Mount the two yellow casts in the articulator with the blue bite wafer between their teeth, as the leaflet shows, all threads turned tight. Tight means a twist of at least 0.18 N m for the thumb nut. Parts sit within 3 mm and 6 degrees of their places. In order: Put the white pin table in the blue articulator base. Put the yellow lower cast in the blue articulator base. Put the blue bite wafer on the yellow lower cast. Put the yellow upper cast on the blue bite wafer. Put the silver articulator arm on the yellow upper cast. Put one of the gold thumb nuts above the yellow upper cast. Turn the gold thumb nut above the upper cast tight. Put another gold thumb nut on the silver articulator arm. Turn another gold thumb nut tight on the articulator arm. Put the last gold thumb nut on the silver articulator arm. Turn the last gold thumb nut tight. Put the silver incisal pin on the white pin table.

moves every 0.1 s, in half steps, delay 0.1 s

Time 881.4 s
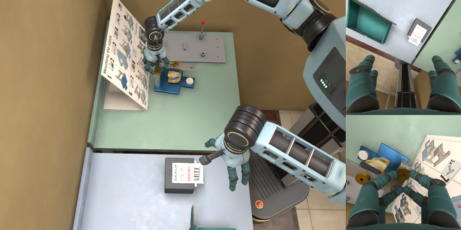C561 R486749441500600500407500463022t519481631i519519631m481506627r481493627e547647448 L539688317500600500456500590111t519566631i519434631m481434631r481566631e608643284

R501498498500480500500t500494500i500506500m500511502r500490502
R501498498500480500500i500506500m500513503r500488503
R501496498500484500500t500498501i500502500m500512503r500489503
Rm500508502r500492502
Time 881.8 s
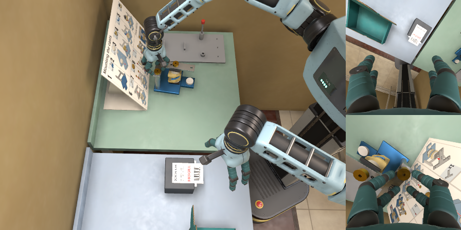C561 R486749441500600500412500452034t519475631i519525631m481518630r481482630e547647448 L538688317500600500456500590111t519566631i519434631m481434631r481566631e607643284

Rt500501500m500505501r500495501
Ri500499500m500503501
Rr500498501
hold
Rm500501500
hold
Rt500504500i500494500m500495500r500506500
R504498499500504500500m500495500
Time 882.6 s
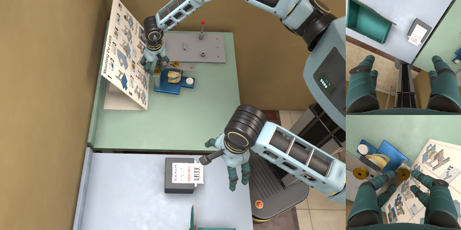C561 R485749441500600500413500451031t519476631i519524631m481523631r481476631e547647448 L539688317500600500456500590111t519566631i519434631m481434631r481566631e607643284

R504498499500510500500t500504500
R506498500500522500500t500504500m500495500r500506500
R508498500499524502500t500502500i500499499m500495500
R508498500499518502500t500503499i500493498m500495499r500505498
